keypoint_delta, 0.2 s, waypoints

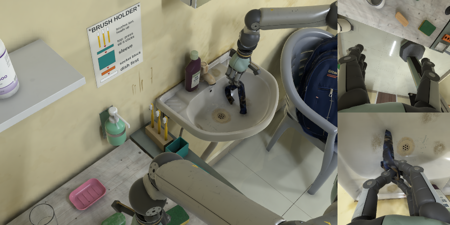R 295 1118 1170, -8 100 4, -71 -3 -70, 0, tips 0 -4 144, 23 2 146, 0 13 150, -23 -3 146. L -31 921 382, 0 100 0, 53 0 85, 126, tips 0 76 145, 23 -74 147, 0 -74 147, -23 -74 147. Base. Camera 1259, 1 75 66, 100 -1 0

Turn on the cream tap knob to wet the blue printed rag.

R501501494505499502505500502t500502500i500500500m500489496r500501500 L501500500499500500499500500 B500500500
